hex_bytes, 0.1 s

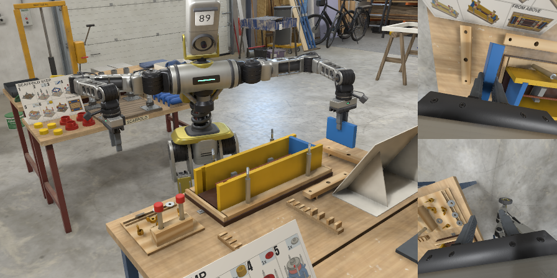R -381 575 1344, 1 100 0, -52 1 86, 50. L 529 604 1512, 1 100 -1, -86 0 -51, 18. Base. Camera 1604, -2 39 92, 100 5 0

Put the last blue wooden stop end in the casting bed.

8008008008008008008BE7E695577B8028067DEFFF800800800
